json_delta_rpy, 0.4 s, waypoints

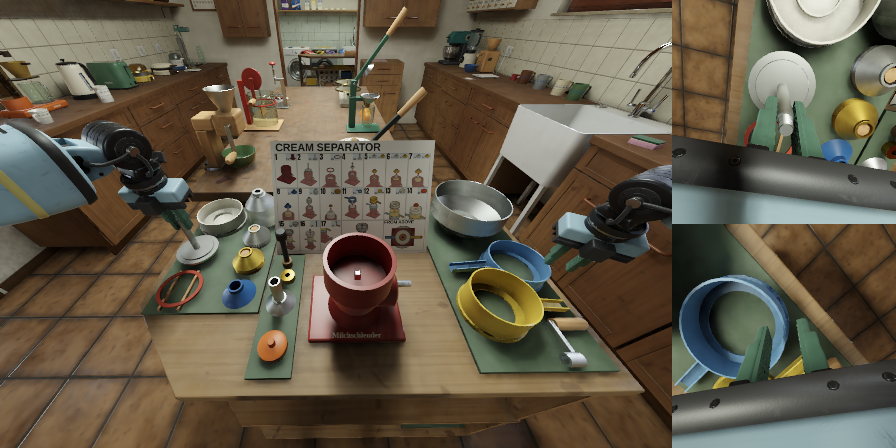R 523 -503 891, 15 -10 -98, -50 -86 1, 28. L 614 373 925, 13 0 -99, 1 -100 0, 16. Base. Head 0 42. Camera 208 0 1288, 74 0 -67, 0 -100 0

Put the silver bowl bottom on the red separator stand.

{"left": {"position": {"x": -6.3, "y": -19.8, "z": 65.1}, "rotation": {"roll": 0.0, "pitch": -0.2, "yaw": 0.0}, "grip": 0.00}, "base": {"forward": -0.1, "left": 0.0, "turn_left": 0.0}}
